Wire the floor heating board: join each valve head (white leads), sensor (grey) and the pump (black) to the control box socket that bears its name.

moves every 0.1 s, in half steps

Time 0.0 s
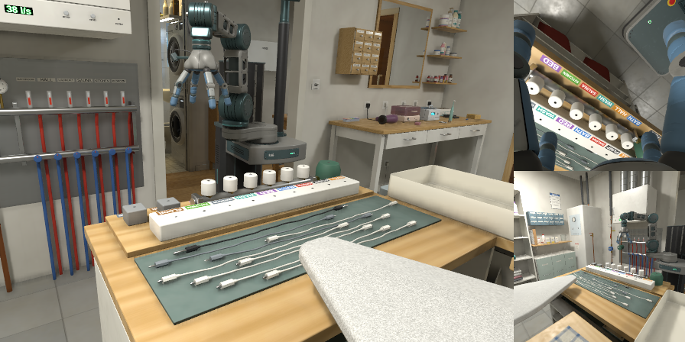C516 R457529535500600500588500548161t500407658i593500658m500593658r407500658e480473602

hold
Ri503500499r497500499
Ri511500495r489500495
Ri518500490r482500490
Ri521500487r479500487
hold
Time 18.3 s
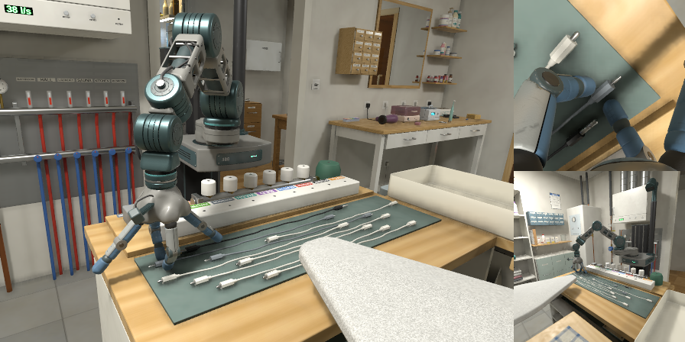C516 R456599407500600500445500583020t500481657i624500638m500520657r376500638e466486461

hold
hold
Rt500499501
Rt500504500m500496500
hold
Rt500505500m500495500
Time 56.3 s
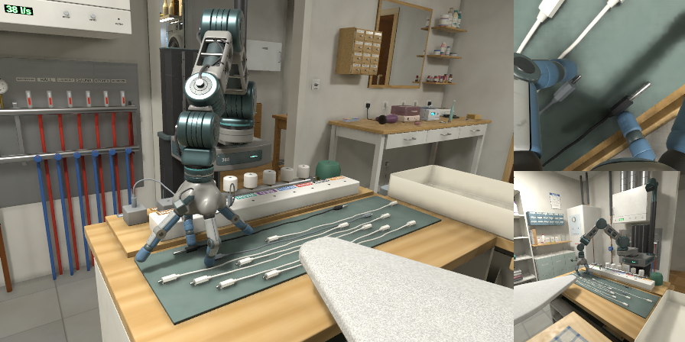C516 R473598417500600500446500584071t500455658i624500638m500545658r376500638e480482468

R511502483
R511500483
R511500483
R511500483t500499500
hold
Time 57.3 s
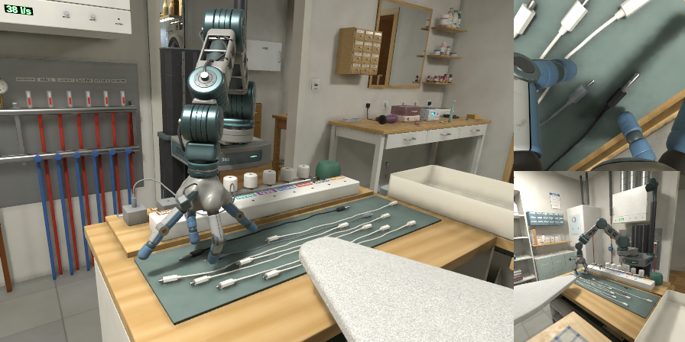C516 R476594413500600499446500584071t500455658i624500638m500545658r376500638e481482468

hold
hold
hold
R493474512500486500500t500512500m500488500
R488456522500476500500
R488480522500478500500t500513500m500487500
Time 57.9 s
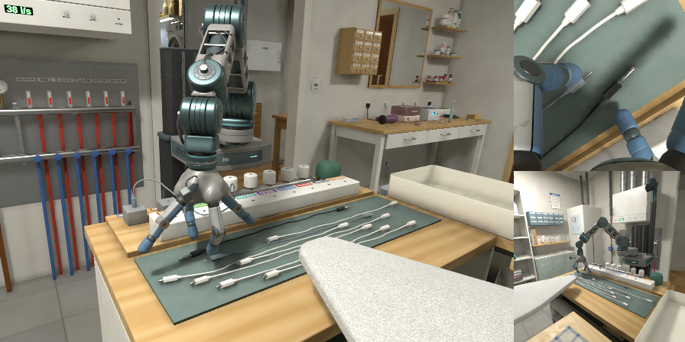C516 R474589415500600499439501579054t500464658i624500638m500537658r376500638e481478471

R493522514502486499500t500513500m500487500
R496530505t500512500m500487500
Rt500503499m500495499
Rt500511495i499500502m500483492r502500502
Rt500504498i500500501m500494497r500500499
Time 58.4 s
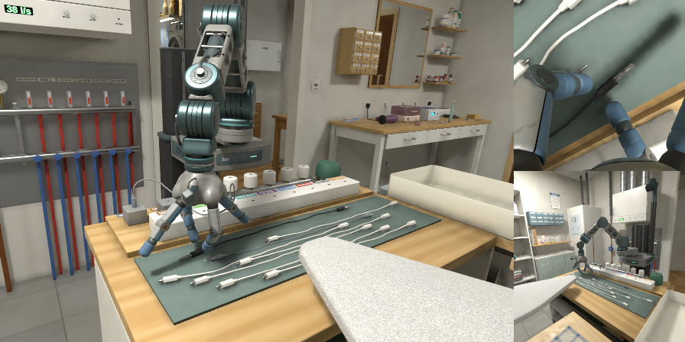C516 R473593417501600500434500575024t500478656i624500638m500521656r377500639e480479470

Rt500512495i497500503m500483492r502500502
Rt500516491i493500506m500477486r505500504
Rt500518489m500474482r507500506
Rt500492505i502500498m500509506r498500498
Rt500490506i499500500m500513508r501500501
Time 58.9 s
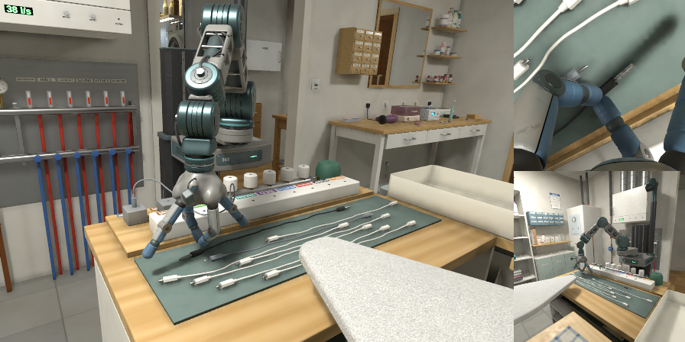C516 R473593417501600500434500575000t500490651i619500643m500505649r381500643e480479470

Rt500489506i505500496m500514508r495500496
Rt500501500i500500501m500499500r501500500
Rt500501500i503500497m500500501r497500497
Rt500506498i498500502m500492497r502500502
Rt500497502i503500497m500506503r497500497
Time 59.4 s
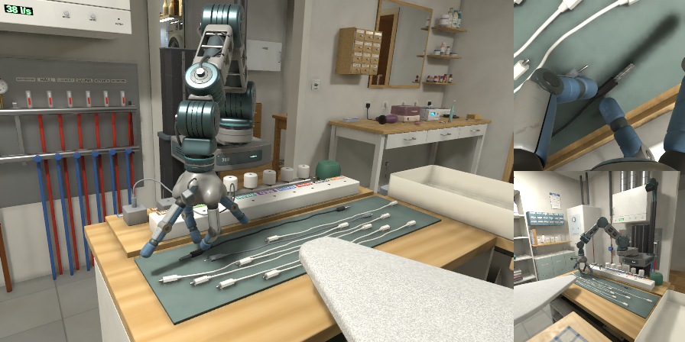C516 R473593417501600500434500575010t500484656i622500640m500513655r378500640e480479470

Rm500507503
R496508505
R491520511i501500499
R489526512
R493526507
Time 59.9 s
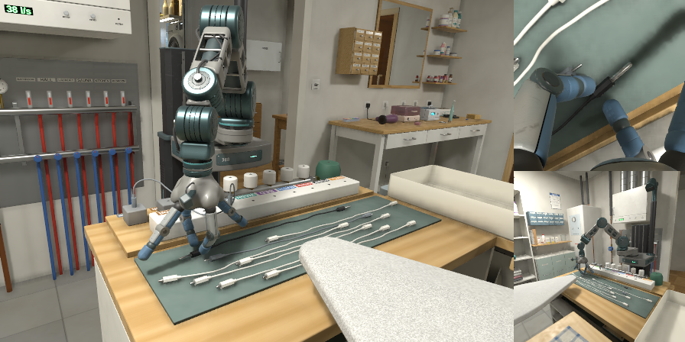C516 R472596419501600500434500575020t500481658i624500638m500519657r376500638e479480469

R497520502
R500510500
hold
hold
Rt500499500
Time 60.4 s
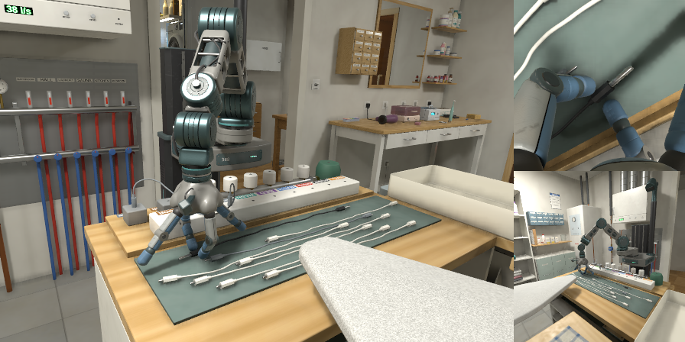C516 R472598419501600500434500575020t500481657i624500638m500519657r376500638e479481468

hold
hold
R500502500500498500500
hold
hold
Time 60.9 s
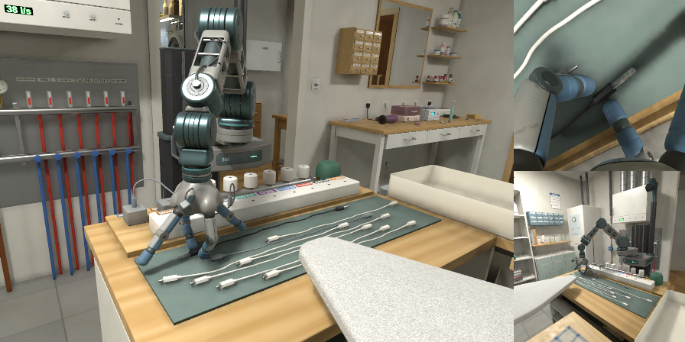C516 R472599419500600500433500575020t500481657i624500638m500519657r376500638e479481468

hold
hold
Rm500501501
Rt500504500m500496500
hold
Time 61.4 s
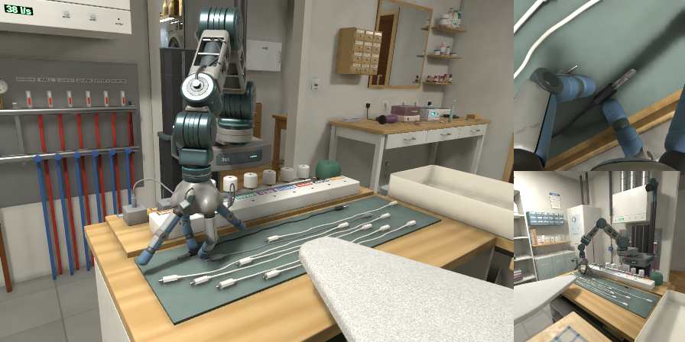C516 R471598419500600500433500575017t500482657i624500638m500518658r376500638e479481468

Rt500505500m500495500
Rt500502499i499500501m500496498
Rt500502499i496500504m500494498r503500503
R503502498t500502499i495500505m500494498r504500504
Rr505500504
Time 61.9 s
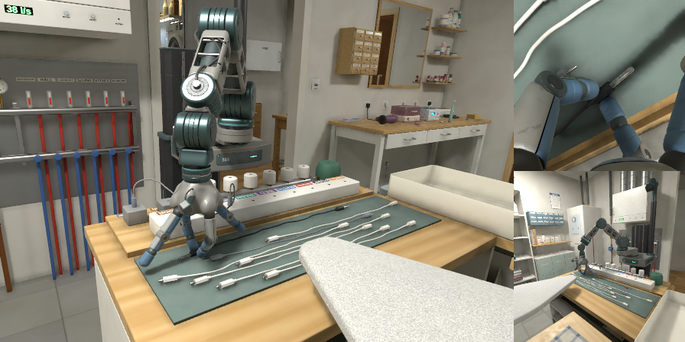C516 R472599419500600500433500575009t500486657i620500642m500514657r379500641e479481468

Ri497500503r504500503
Rr503500503
Rt500502499r506500504
Ri499500501
Rr503500502
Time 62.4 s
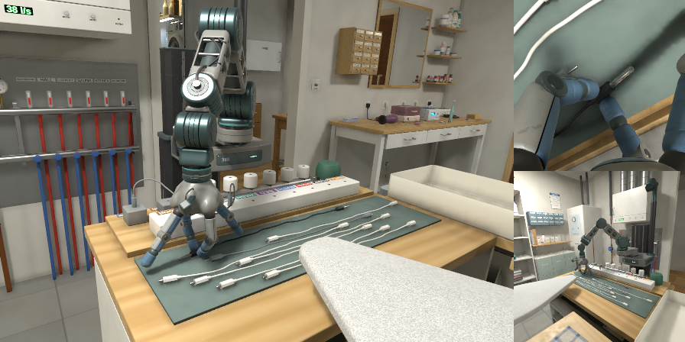C516 R472599419500600500433500575009t500486656i617500644m500514657r387500647e479481468

Rr502500502
hold
R500498500r502500501
R500492500r499500499
R500480500
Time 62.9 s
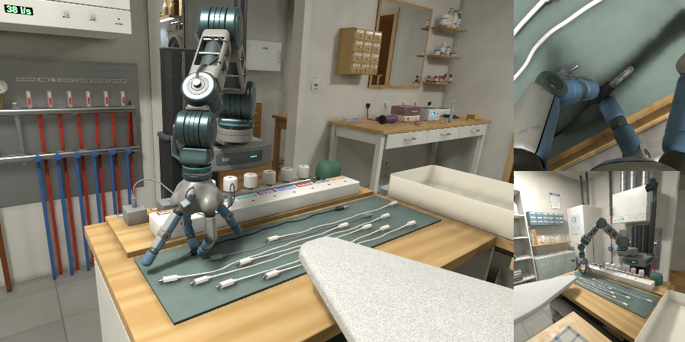C516 R472597419500600500433500574009t500486656i617500644m500514657r388500648e479481469

R500468500r501500500
R493446493
R485424484r501500501
R477406477
R475398473
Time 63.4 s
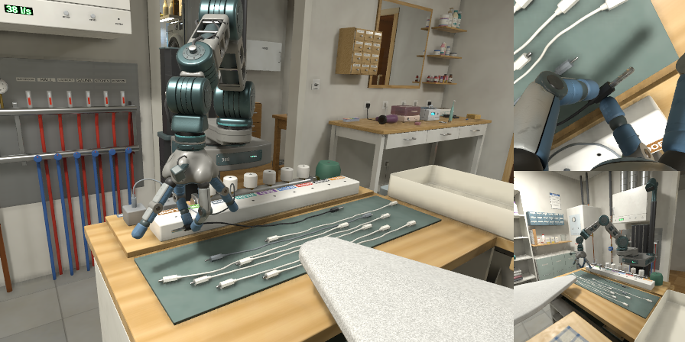C516 R468579416500600500433501574009t500486656i617500644m500514657r388500648e478475474

R475396473
R475396473
R475394473
R474394472
R472394473
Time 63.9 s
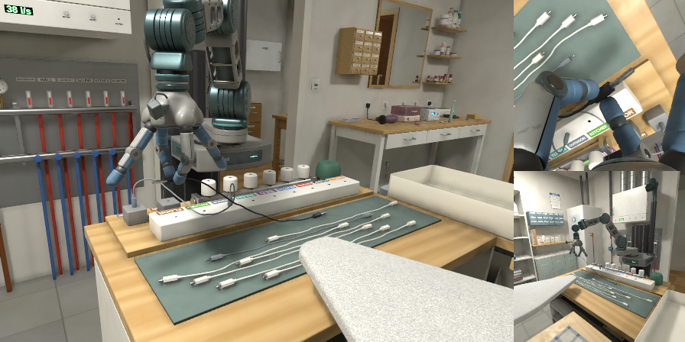C516 R462551409500600500433501574009t500486656i617500644m500514657r388500648e475470478

R475394473
R476394475
R473394474m500496498
R473394474t500501500m500497499r500500499e455514465
R473396477
